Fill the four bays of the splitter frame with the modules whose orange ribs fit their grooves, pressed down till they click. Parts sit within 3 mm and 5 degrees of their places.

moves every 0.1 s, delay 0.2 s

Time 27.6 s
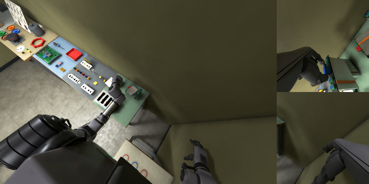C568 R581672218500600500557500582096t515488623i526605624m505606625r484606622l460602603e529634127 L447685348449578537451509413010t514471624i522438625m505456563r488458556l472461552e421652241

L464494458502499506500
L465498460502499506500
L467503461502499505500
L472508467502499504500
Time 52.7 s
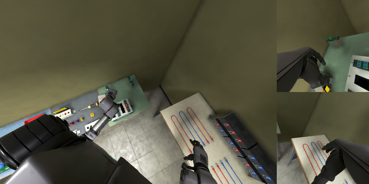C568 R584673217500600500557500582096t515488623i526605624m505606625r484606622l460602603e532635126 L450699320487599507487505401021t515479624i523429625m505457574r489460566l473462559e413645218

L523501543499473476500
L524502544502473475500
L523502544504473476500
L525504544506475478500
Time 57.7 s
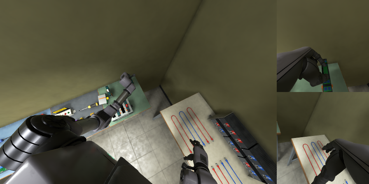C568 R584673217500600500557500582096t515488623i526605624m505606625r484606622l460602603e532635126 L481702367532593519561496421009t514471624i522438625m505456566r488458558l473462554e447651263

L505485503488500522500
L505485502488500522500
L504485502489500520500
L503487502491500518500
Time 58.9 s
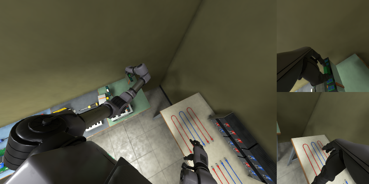C568 R584673217500600500557500582096t515488623i526605624m505606625r484606622l460602603e532635126 L482689367471595487560507420010t515471624i522438625m505455563r488457556l472461551e471637282

hold
L500499501500500500500
hold
hold
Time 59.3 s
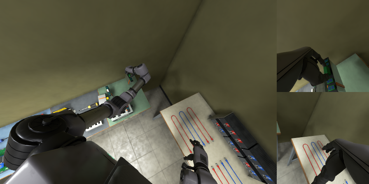C568 R584673217500600500557500582096t515488623i526605624m505606625r484606622l460602603e532635126 L482689367470595487560508420010t515471624i522438625m505455563r488457556l472461551e472637282

L501495499500502500500
L500490496500505500500
L500485491500510499500
L499482485500515499500
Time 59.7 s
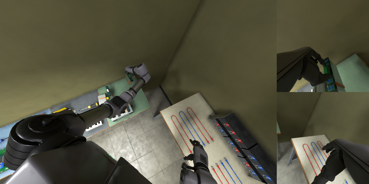C568 R584673217500600500557500582096t515488623i526605624m505606625r484606622l460602603e532635126 L482688367471595487559508420010t515471624i522438625m505455563r488457556l472461551e471638282

L498479478500521499500
L497479472499525499500
L495481466499529499500
L494484464500531499500
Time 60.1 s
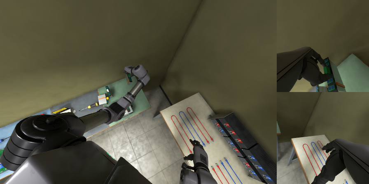C568 R584673217500600500557500582096t515488623i526605624m505606625r484606622l460602603e532635126 L482681362470595494542507409010t515471624i522438625m505455563r488457556l472461551e467644271

L493488463499533499500
L492491463499534498500
L492494465499534498500
L491496465499534499500
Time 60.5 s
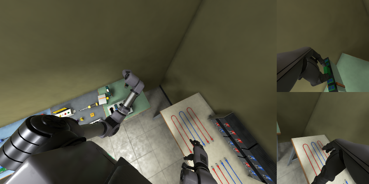C568 R584673217500600500557500582096t515488623i526605624m505606625r484606622l460602603e532635126 L479674347472596506499506400010t515471624i522438625m505455563r488457556l472461551e459651250

L491498467498534499500
L490499468498534499500
L489501469497535499500
L489502469497535499500
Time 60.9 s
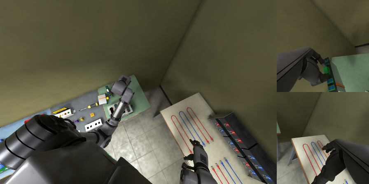C568 R584673217500600500557500582096t515488623i526605624m505606625r484606622l460602603e532634126 L476673333479596517452505412010t515471624i522438625m505455563r488457556l472461551e445653235

L488502469497535500500
L487503469497535500500
L486504470497534500500
L485505471497535500500
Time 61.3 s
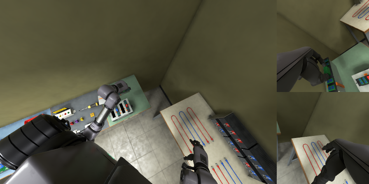C568 R584673217500600500557500582096t515488623i526605624m505606625r484606622l460602603e532634126 L472673321489597522416503445010t515471624i522438625m505455563r488457556l472461551e419650231

L484506471497535500500
L483507472497534500500
L481507471497534501500
L479509472497534502500
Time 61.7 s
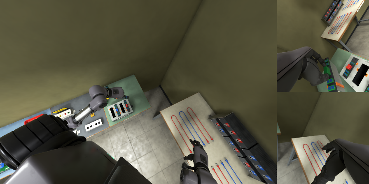C568 R584673217500600500557500582096t515488623i526605624m505606625r484606622l460602603e532634126 L467675308500597523400501492010t515471624i522438625m505455563r488457556l472461551e385634241

L475510472497534502500
L472512472497534502500
L469514475498532502500
L469516477499530502500
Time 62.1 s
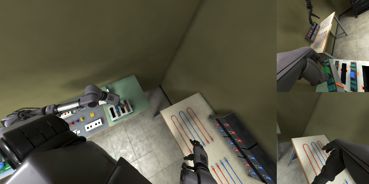C568 R584673217500600500557500582096t515488623i526605624m505606625r484606622l460602603e532634126 L459678295508598518408500539010t515471624i522438625m505455563r488457556l472461551e366610260

L471516483499525502500
L477515488499518502500
L483514493499512501500
L489511497499507501500
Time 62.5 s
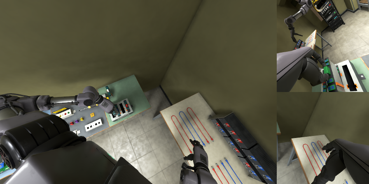C568 R584673217500600500557500582096t515488623i526605624m505606625r484606622l460602603e532635126 L447684285512598512432499573010t515471624i522438625m505455563r488457556l472461551e363597270

L494507500500504501500
L498504500
Lt501489497l500499500
hold
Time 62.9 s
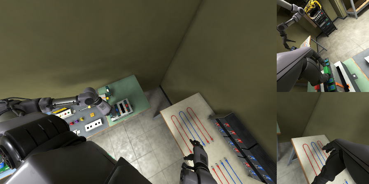C568 R584673217500600500557500582096t515488623i526605624m505606625r484606622l460602603e532635126 L442689283513599510442499581010t515471624i522438625m505455563r488457556l472461551e363601266

hold
hold
hold
L499501501
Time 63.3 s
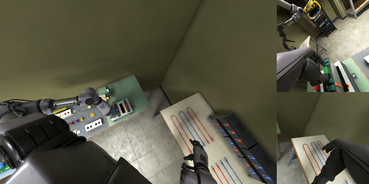C568 R584673217500600500557500582096t515488623i526605624m505606625r484606622l460602603e532635126 L442689283513599510442499581010t514471624i522438625m505455563r488457556l472460551e363602265

L497501501500499500500
L496502501
L495502500
L496503498
